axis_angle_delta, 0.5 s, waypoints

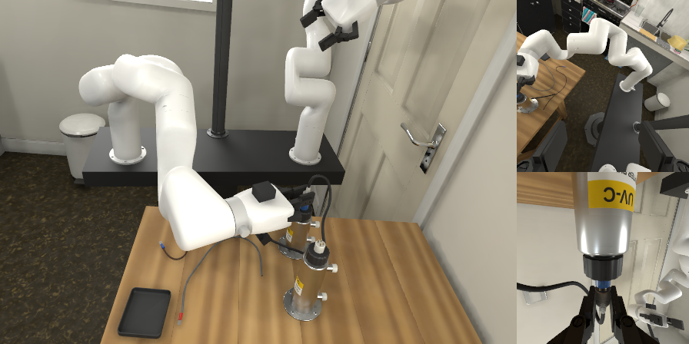R 613 126 169, -36 93 0, -93 -36 -1, 18. L 302 191 434, 5 -77 -63, -91 -30 29, 89. Camera 1193 -111 668, -79 18 -59, 15 98 11

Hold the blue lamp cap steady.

right position: 0.0 -0.1 -1.8; rotation: -0.84 0.51 -0.20 0.9; gripper: 0.0
left position: 0.0 0.0 0.0
